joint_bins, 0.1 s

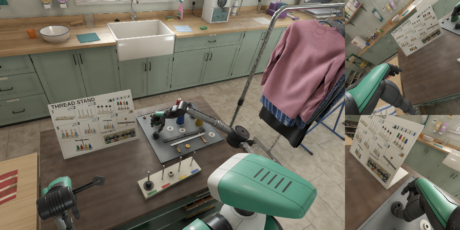R joints 106 20 -74 61 81 -62 36, 715 -4 86, -7 36 -93, 98 21 1, 26, tips 15 18 125, 15 75 126, 6 43 74, -10 40 66, -21 39 60. L joints 111 79 -33 87 82 -115 3, 416 502 295, 0 0 -100, -100 0 0, 96, tips 15 12 123, 21 -106 124, 4 -106 125, -13 -107 122, -28 -104 102. Torso joints 143. Base. Camera 16 449 975, 57 -46 -68, -57 -82 8

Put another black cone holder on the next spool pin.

127 128 128 128 128 129 128 70 128 128 128 128 128 128 128 128 128 128 128 128 128 128 128 128 128 128 128 128 128 128 255 128 128 128 128 128 128 128 128 128 128 128 128 128 128 128 128 128 128 128
